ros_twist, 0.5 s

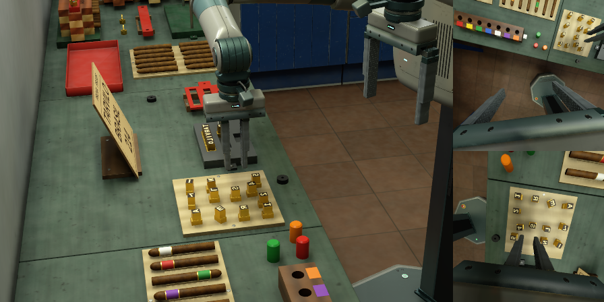R 604 -86 88, -1 0 -100, 93 -37 -1, 26. L 460 249 325, 0 0 -100, 0 -100 0, 128. Base. Camera 1361 1184 921, -44 -76 -48, -86 51 -3

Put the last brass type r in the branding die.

right_twist: {linear: {x: 0.066, y: 0.155, z: -0.026}, angular: {x: 0.00, y: 0.00, z: 0.01}}
right_gripper: {position: 0.026}
left_twist: {linear: {x: 0.000, y: 0.002, z: 0.000}, angular: {x: 0.00, y: 0.00, z: 0.00}}
left_gripper: {position: 0.128}
cmd_vel: {linear: {x: 0.000, y: 0.000}, angular: {z: 0.000}}
